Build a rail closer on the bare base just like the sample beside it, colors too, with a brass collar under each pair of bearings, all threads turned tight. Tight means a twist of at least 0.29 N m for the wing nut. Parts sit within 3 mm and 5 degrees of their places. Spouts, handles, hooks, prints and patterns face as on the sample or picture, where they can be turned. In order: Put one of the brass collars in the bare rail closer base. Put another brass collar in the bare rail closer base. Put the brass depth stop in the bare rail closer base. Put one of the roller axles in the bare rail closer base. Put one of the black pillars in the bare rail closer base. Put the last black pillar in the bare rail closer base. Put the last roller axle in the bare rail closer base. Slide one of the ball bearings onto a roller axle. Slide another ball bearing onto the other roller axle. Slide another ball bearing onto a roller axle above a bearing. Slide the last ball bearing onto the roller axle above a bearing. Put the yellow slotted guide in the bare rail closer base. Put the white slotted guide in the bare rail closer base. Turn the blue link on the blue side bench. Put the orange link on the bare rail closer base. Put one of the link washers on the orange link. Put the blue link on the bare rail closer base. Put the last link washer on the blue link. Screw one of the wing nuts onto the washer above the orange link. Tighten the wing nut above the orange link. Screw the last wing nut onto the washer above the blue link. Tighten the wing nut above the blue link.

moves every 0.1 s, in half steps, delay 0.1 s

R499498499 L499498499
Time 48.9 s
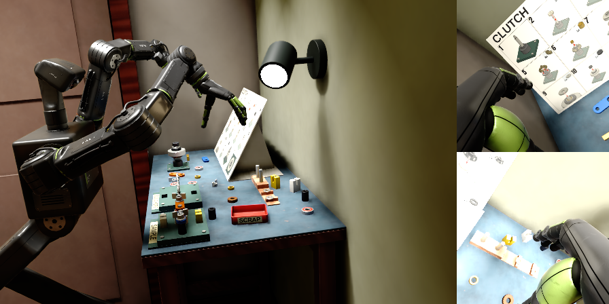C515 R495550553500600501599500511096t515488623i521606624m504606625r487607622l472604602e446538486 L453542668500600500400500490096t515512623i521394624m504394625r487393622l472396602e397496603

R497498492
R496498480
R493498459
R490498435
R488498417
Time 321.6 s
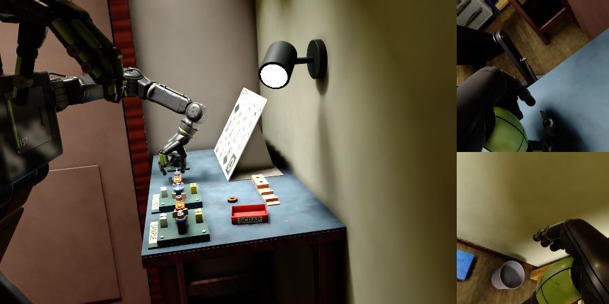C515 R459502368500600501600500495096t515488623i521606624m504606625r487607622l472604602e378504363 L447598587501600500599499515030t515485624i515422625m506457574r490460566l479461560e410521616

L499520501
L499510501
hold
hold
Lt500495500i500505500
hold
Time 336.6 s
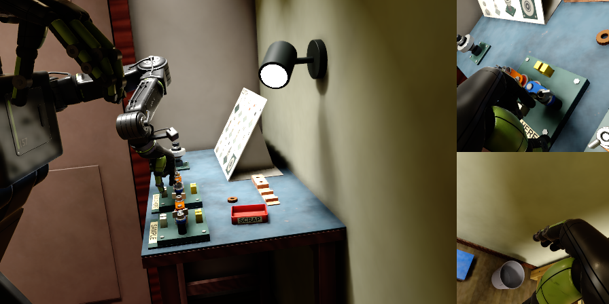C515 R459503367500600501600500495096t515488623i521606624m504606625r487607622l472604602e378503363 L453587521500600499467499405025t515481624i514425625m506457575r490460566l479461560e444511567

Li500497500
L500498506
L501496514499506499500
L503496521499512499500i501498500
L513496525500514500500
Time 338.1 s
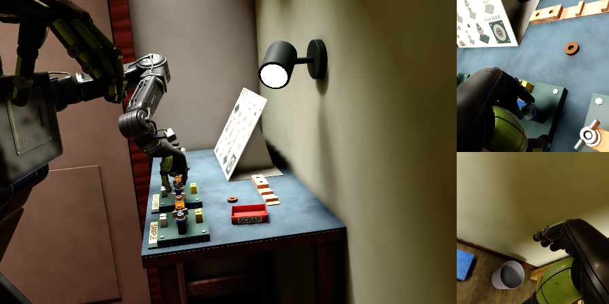C515 R459503368500600501600500495096t515488623i521606624m504606625r487607622l472604602e378503363 L459587519500600499443499418028t515481624i514419626m506457575r490460566l479461560e443510569

L460500500499514501500i501508499e499490499
L461500514499514501500i500509499e495492512
L463500526501514501500i499510499
L475500534501512501500i499508499
L485500538500512503500
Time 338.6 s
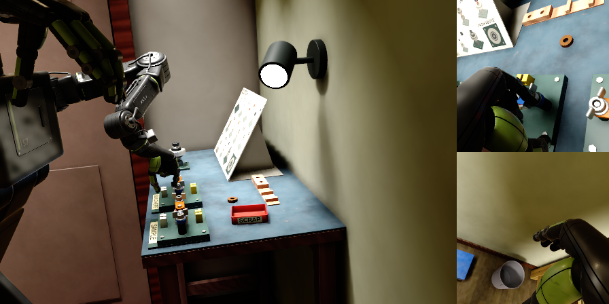C515 R459503367500600501600500495096t515488623i521606624m504606625r487607622l472604602e378504363 L452587521501600499432500427024t515481624i517428625m506457575r490460566l479461560e443508571

L502500537499512501500i498500500
L515502532500512500500i498497501
L525502523500512500500i498494501
L529502510500512500500i498492501
L528500495500512500500i498490501
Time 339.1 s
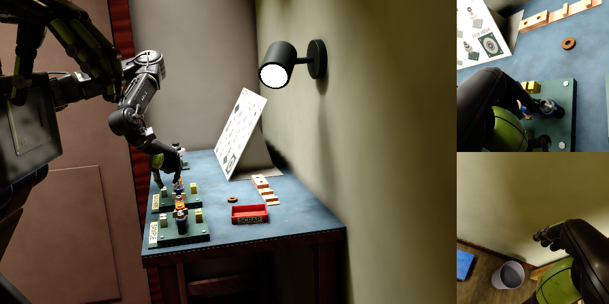C515 R459502368500600501600500495096t515488623i521606624m504606625r487607622l472604602e378503363 L454587528500600499424499435021t515481624i515433624m506457575r490460566l479461560e439507580

L523500486500512500500i499490501
L514498478499514499500i499490501e506492481
L504498471499514499500i500492500
L491498471499514499500i500495500
L480498474500514500500
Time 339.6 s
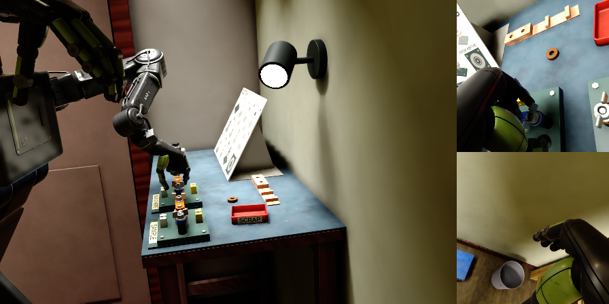C515 R459503368500600501600500496096t515488623i521606624m504606625r487607622l472604602e378503363 L458587523500600499417500445027t515481624i513421625m506457575r490460566l479461560e440506578

L469498483500514500500i502501500
L464498495497514500500i502505500
L464498508497514500500i502508500
L464500519499514501500i501510500
L471500530501514501500i500512500
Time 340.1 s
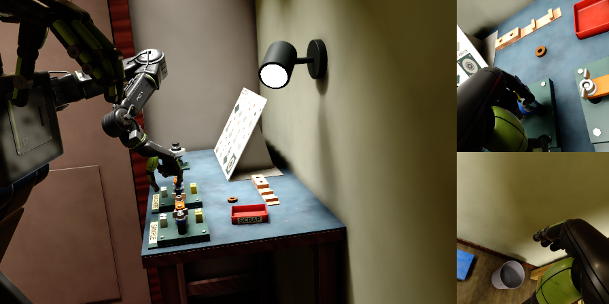C515 R459503367500600501600500495096t515488623i521606624m504606625r487607622l472604602e378503363 L452587521501600498410500456030t515481624i517416626m506457575r490460566l479461560e440506578

L480502541501512501500i498514499
L491502546501510501500i496512499e475492550
L505502542500510503500e473490543
L520500531501510501500
L528500517500512500500i498497500
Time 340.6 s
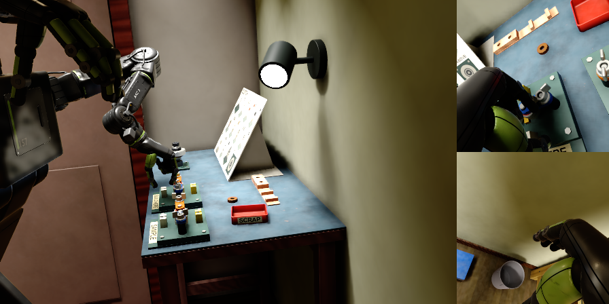C515 R458502368501600501600500496096t515488623i521606624m504606625r487607622l472604602e378503363 L451587529500600498405499468020t515481624i516435625m506457575r490460566l479461560e434505589

L531502501500512500500i498495500
L528500490500512500500i498493500e499512504
L520500480500512500500i499491501e504520504
L513500479499512499500i499489501
L506498484i499488501
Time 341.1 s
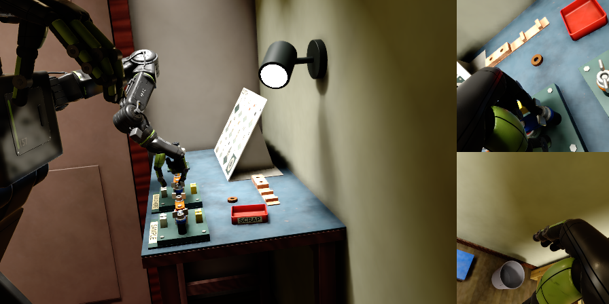C515 R459502368500600501600500496096t515488623i521606624m504606625r487607622l472604602e378503363 L457588528500600499402500479021t515481624i515433624m506457575r490460566l479461560e432506593

Li499488501
hold
Li500494501
L498498496499502501500
L494498489500506500500i501502500
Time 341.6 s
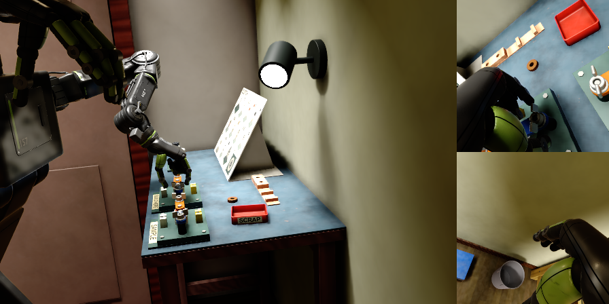C515 R459503367500600501600500495096t515488623i521606624m504606625r487607622l472604602e378503363 L458588526500600499402500481028t515481624i514420625m506457575r490460566l479461560e433507592

L490496481500506500500i501506500
L485496478500500500500i501507500
L476498482500494500500i501508500
L471498490i501503500
L470498500
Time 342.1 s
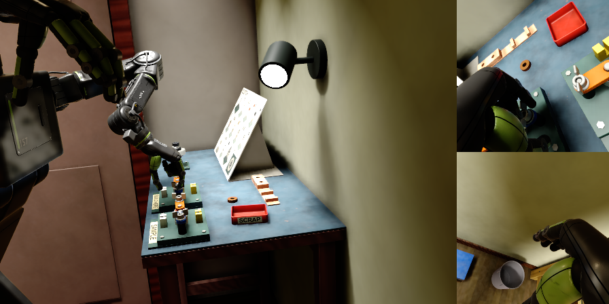C515 R459503367500600501600500495096t515488623i521606624m504606625r487607622l472604602e378503363 L454587521500600499402500481025t515481624i515426626m506457575r490460566l479461560e436507587

L472498510i500499500
L476500518e494498513
L483500525e488496519
L489494525e486492522
L494478516
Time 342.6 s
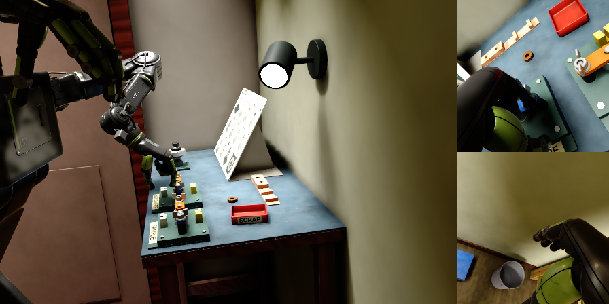C515 R459502368500600501600500495096t515488623i521606624m504606625r487607622l472604602e378503363 L448587525500600499402500481025t515481624i515426626m506457575r490460566l479461560e434507589

L510468509t500496500i500505500
L553476510i499505500
L577492510t500490500
L551506508t500496500i500506500e499500501
L516514503t500497500i500505500
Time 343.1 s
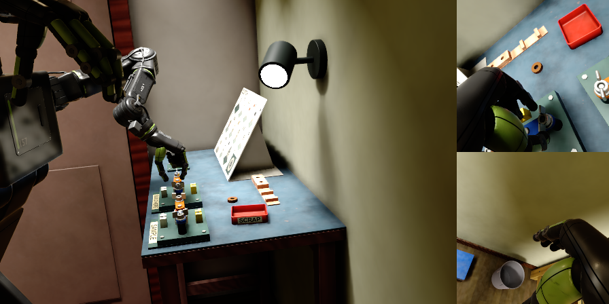C515 R459503368500600501600500495096t515488623i521606624m504606625r487607622l472604602e378503363 L459583527500600499402500481015t515474624i515431626m506457575r490460566l479461560e431504594

L499520501t500497500
L494522500500512500500i500504499m500500499r500500499l500500499
L494516500499552501500t500494499i501506498m500500497r500500497l500500497
L494510500499586501500t500495499i501506499e442520574
L493504502500602500500m500500497r500500497l501500497e436510569
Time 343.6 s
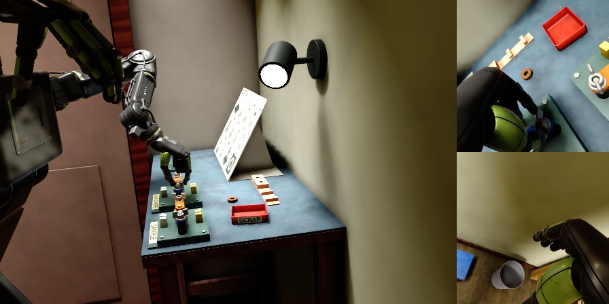C515 R459503367500600501600500495096t515488623i521606624m504606625r487607622l472604602e378503363 L460587527500600499400500506008t516470624i515436625m506457573r490460565l479461558e429506597

L492504501500600500500m500500497r500500497l501499498
L493504499499584501500i501506499m500500497l500499498e473468516
L493506499499572501500t497497499m500500497r500499497l500499498
L491506498499564501500m500500497
L490504499499552501500e512448468
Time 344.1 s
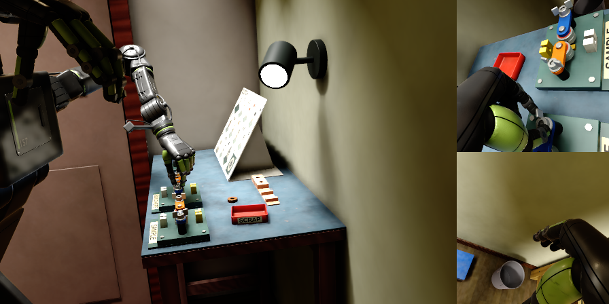C515 R459503368500600501600500495096t515488623i521606624m504606625r487607622l472604602e378503363 L460587527500600500433500575008t520469624i515436625m507456568r491459560l479460554e418501607

L492504501499542501500e510476480
L492506501499536501500
L490504499500534500500
L489504498500534500500e496566529
L490504499500536503500
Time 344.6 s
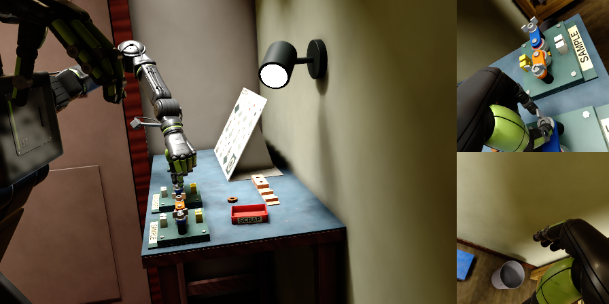C515 R459503367500600501600500495096t515488623i521606624m504606625r487607622l472604602e378504363 L461587527501600499462501592009t523470624i515436626m507456567r491459560l479460554e419498605

L489504501500536503500
L490504502500532500500
L495502503500530500500
L496502504499530501500
L500502506497528500500r499499499
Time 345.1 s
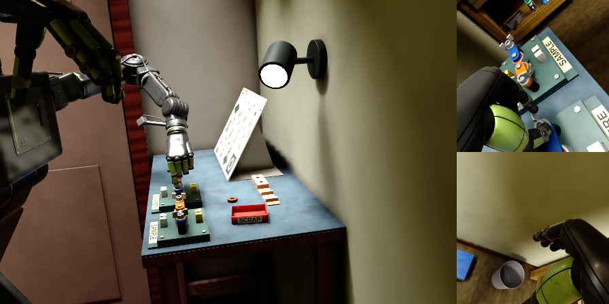C515 R459503367500600501600500495096t515488623i521606624m504606625r487607622l472604602e378503363 L459587526500600499489501599007t521469623i515436626m507456567r491459560l479460554e419509608

L504500504499528499500t494498500
L504500501499528499500t494504502i499495501m500502505r500502504l501502504
L506500500499530499500t493506502
L506500502500536497500t491507502r500502504e519506482
L506502502500526497500t490507501m500500502r500500502l500500502
